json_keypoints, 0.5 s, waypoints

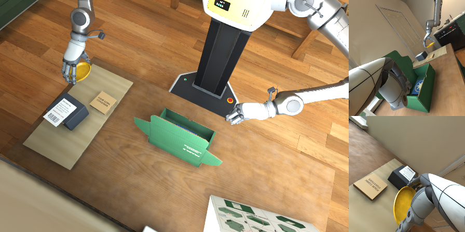R 586 -483 120, 4 0 -100, 100 2 4, 104, tips 8 -14 132, 25 113 134, 6 115 134, -11 109 131. L 502 186 161, 29 -41 -87, -50 71 -50, 0, tips 22 -47 87, 19 -51 134, 7 -47 81, -11 -43 71. Base. Camera 1013 119 989, -44 -14 -88, -45 89 9
{"right": {"points": [581.6, -482.4, 239.7, 524.5, -484.2, 117.4, 648.1, -481.3, 122.2], "thumb": [8.3, -13.6, 131.7], "index": [25.2, 113.2, 134.1], "middle": [6.5, 114.7, 134.4], "ring": [-11.3, 109.3, 131.4]}, "left": {"points": [468.2, 235.0, 265.1, 497.4, 193.4, 156.0, 507.5, 179.2, 165.9], "thumb": [22.4, -47.5, 86.9], "index": [19.1, -51.1, 134.4], "middle": [6.5, -46.8, 80.7], "ring": [-10.6, -43.4, 71.0]}, "base": [0.0, 0.0, 0.000]}

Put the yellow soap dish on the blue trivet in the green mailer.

{"right": {"points": [584.1, -436.1, 261.2, 532.4, -453.8, 139.5, 643.3, -418.0, 143.0], "thumb": [6.3, 5.4, 135.7], "index": [23.2, 104.2, 137.1], "middle": [7.1, 106.8, 135.4], "ring": [-11.2, 105.2, 132.1]}, "left": {"points": [467.6, 236.0, 265.1, 496.9, 194.3, 156.0, 506.9, 180.1, 165.9], "thumb": [22.8, -48.3, 87.1], "index": [18.7, -51.7, 134.0], "middle": [7.0, -46.7, 80.8]}, "base": [0.0, 0.5, 0.000]}
